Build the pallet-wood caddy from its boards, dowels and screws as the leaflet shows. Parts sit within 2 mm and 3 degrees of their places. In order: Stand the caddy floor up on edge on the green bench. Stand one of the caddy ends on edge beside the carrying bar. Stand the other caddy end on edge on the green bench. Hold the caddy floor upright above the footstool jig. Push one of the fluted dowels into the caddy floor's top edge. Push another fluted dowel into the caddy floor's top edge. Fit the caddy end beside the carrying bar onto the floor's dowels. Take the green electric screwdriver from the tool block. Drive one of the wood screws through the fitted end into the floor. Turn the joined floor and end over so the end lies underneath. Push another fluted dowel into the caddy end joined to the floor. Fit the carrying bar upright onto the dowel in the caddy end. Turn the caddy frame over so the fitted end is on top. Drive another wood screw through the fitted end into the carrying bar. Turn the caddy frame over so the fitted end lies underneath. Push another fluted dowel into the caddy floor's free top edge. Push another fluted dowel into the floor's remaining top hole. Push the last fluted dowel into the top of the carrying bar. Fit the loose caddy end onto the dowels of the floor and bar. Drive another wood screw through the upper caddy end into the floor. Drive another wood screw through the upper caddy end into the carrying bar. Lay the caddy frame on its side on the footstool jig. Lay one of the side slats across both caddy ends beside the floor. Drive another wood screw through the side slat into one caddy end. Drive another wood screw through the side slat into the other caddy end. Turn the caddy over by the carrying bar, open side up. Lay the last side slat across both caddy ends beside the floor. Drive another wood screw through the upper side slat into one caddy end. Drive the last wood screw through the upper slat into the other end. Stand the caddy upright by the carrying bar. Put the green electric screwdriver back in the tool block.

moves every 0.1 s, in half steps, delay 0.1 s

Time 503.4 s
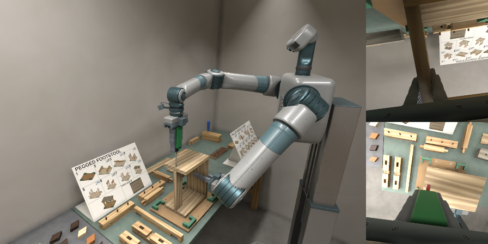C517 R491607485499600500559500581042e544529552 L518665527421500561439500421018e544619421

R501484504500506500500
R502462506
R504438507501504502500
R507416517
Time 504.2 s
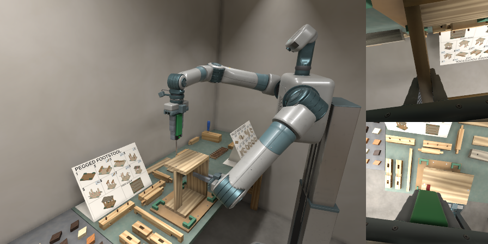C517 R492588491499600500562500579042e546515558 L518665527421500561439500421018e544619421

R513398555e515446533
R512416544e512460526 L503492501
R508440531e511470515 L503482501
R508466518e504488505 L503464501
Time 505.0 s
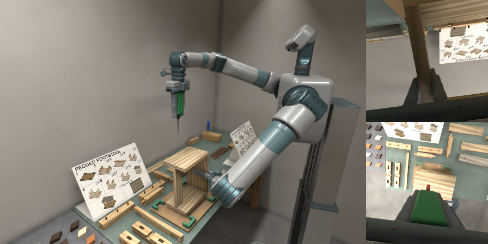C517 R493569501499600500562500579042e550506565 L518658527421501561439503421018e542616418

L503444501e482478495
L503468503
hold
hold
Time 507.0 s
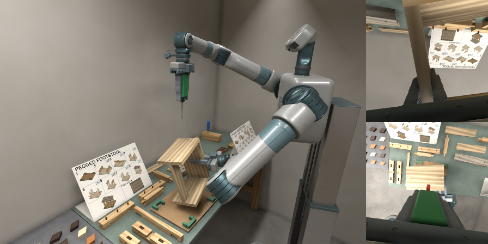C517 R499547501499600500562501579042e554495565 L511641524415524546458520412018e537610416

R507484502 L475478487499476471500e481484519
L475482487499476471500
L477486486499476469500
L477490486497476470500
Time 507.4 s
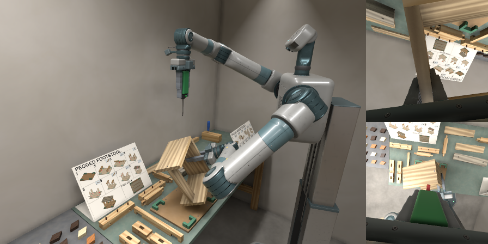C517 R499545501499600500562500579042e555493565 L505639521416544533479530407018e534607420

L478492484497476470500
L478496484497476470500
L478500484496474468500
L479506486496474468500
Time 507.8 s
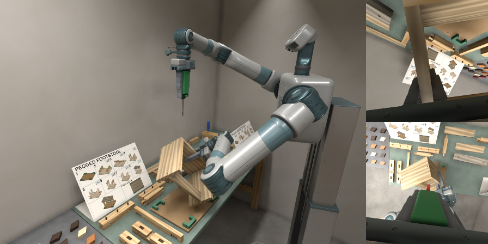C517 R499545501499600500562500579042e555493565 L501639519423559523497533406018e532606422

L481508487496474468500
L482512489498474467500
L484514488496474468500
L484518490496474468500
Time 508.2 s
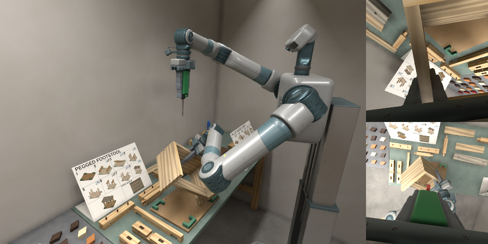C517 R499545501499600500562500579042e555493565 L497642517435575512520532408018e531606426

L487520492494474468500
L488522495496474468500
L489524497496474468500
L489526499497474465500
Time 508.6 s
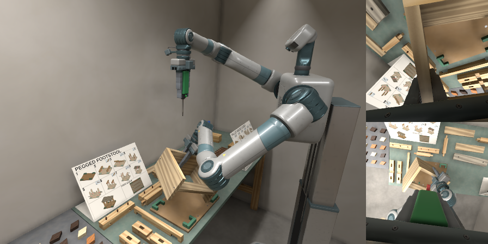C517 R499545501499600500562500579042e555493565 L493647515452588502543526414018e531606432

L489526499497474465500
L492526502499474465500
L493528504500472466500
L494528506499474465500
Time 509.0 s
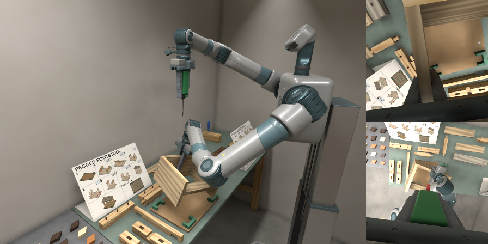C517 R499545501499600500562500579042e555493565 L491653515470595498559517421018e531607436

L494528508499474465500
L494530508500476466500
L497534509501478470500
L498544507499484477500
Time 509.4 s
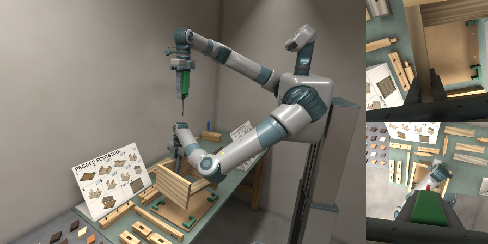C517 R499545501499600500562500579042e555493565 L489661517492600498575504434018e531607443

L501552504
L502548499496496493500
L506534498
L506516500496500495500
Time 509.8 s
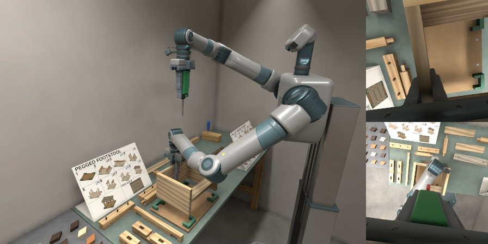C517 R499545501499600500562500579042e555493565 L488669517497600498578501437018e533609445

hold
L504494501496500495500
hold
L504490499498498494500
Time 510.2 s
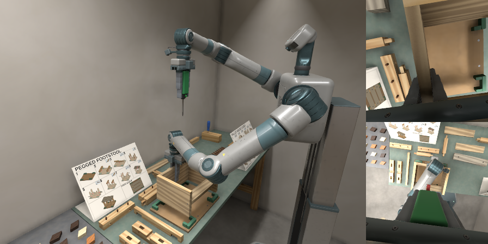C517 R499545501499600500562500579042e555493565 L488672517498600498578500437018e533610445

hold
hold
hold
hold
L504496501
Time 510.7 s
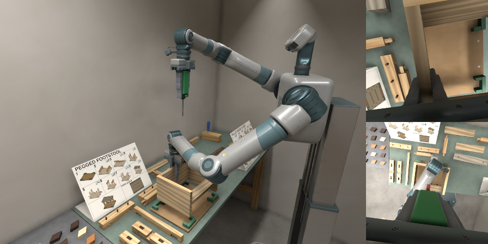C517 R499545501499600500562500579042e555493565 L488671517499600499578500437018e533610445

L504504501
L504516499496498495500
L504526499
L503530497496496495500
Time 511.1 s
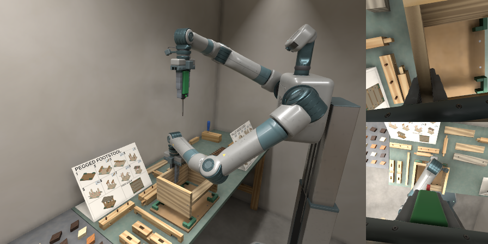C517 R499545501499600500562500579042e555493565 L488675517499600499578500438018e534611446

L504528499
L506522498496498495500
L506516500
L506508498
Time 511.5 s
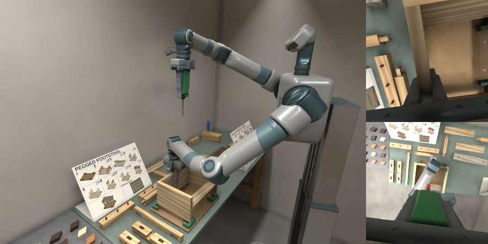C517 R499545501499600500562500579042e555493565 L488680517500600499579500439018e535612446

L504502499
hold
L504496501496498495500
hold
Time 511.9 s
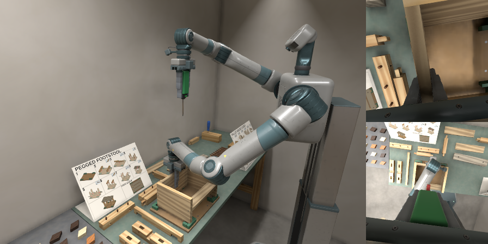C517 R499545501499600500562500579042e555493565 L488682517500600499579499439018e536612447

hold
hold
L503490501497500497500
hold
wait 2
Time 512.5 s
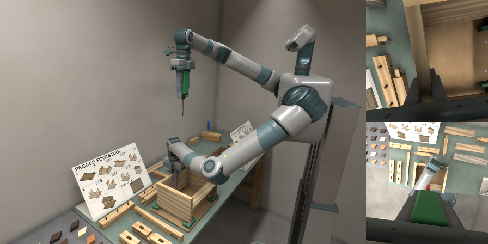C517 R499545501499600500562500579042e555493564 L488682517500600499579499439018e535612447

hold
hold
R508486500 L506492498497500497526
R510478497 L506498498500500500500
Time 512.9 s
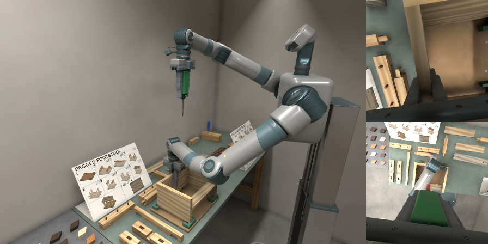C517 R499545501499600500562500579042e555493565 L488682517500600499579499439019e535612447

R513464494 L506502498
R514456491 L508504498
R514456491 L504486499
R511466494 L504464499
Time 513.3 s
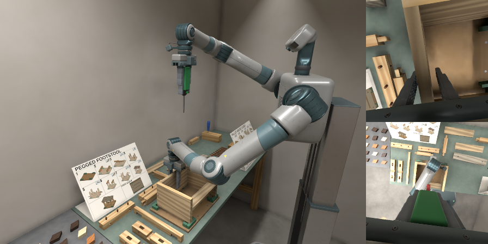C517 R501539500499600500562500579042e556490562 L488681517500600499579500439044e536612447

R510478497 L503432501
L503410501
L498398501500500500500
L490396501
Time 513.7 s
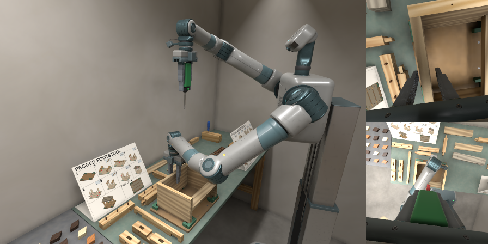C517 R501536499499600500562500579042e557489561 L488670517500600499579500439044e534610445

L469406501
L448422502500502500500
L441444498500500500500
L446462496
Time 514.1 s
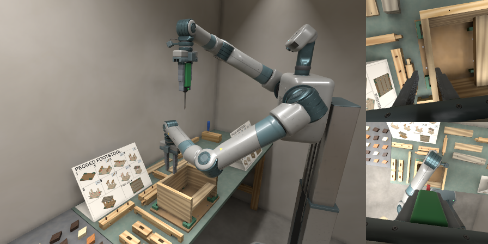C517 R501536499499600500562500579042e557489561 L482655517500600500579500439044e528603446

L470476497
L491484499500500500500
hold
hold
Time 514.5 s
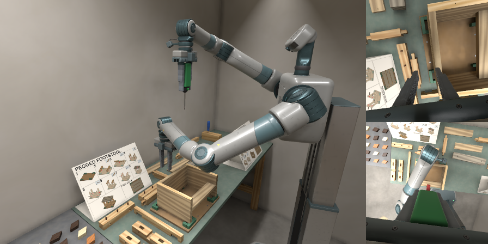C517 R501536499499600500562500579042e557489561 L476651516500600500579500439044e525598448

hold
L504498501
hold
hold
hold
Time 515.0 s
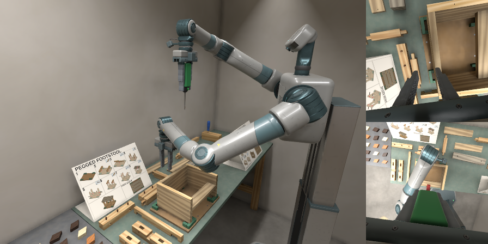C517 R501536499499600500562500579042e557489561 L476651516500600500579500439044e525598448

B501497497
B505488489
B509475477
B514463466
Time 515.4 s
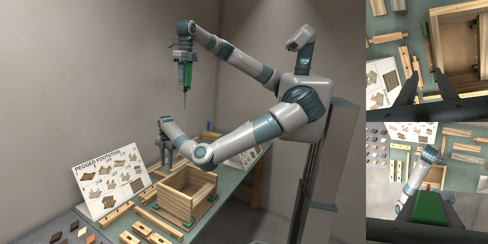C517 R501536506499600502564499577042e559489570 L477651525500600501577500437044e523598458

B517453456
B519445449
B520441446
B520441446
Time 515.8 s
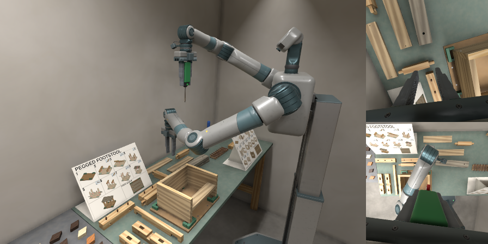C517 R503537550500600500573500568042e567489597 L482652570500600500569499427044e520598489

B519444448
B517450453
B514459461
B511470471
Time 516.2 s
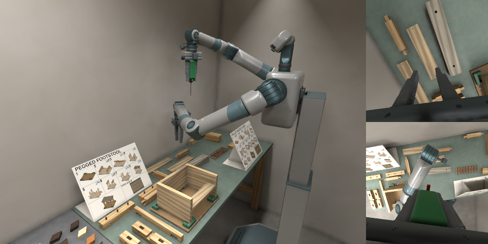C517 R515536598499600500583501555042e587489639 L497651622500600499556499417044e521598541

R499498491502500499500 B507483482
hold
hold
hold
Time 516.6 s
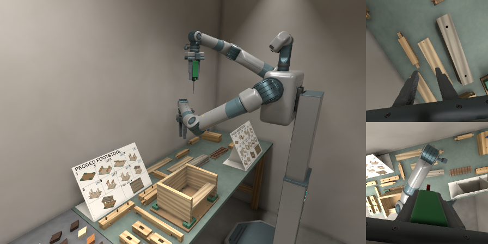C517 R518536607500600500585500553042e591489645 L500651631500600499554499416044e522598549

hold
hold
hold
hold
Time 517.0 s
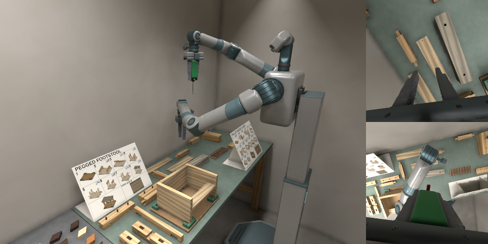C517 R517536606500600501585500553042e590489645 L500651630500600500554500416044e522598550

hold
hold
hold
hold
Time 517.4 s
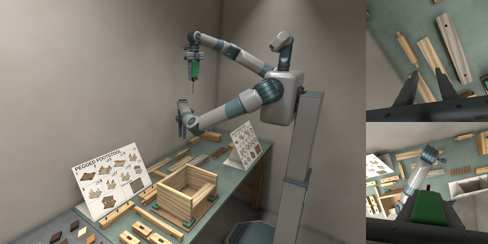C517 R517536606500600501585500553042e591489645 L500651631500600500554500416044e522598550

L504498502
L504498502500500500536
L504498502500496500500
L503500498500490500500
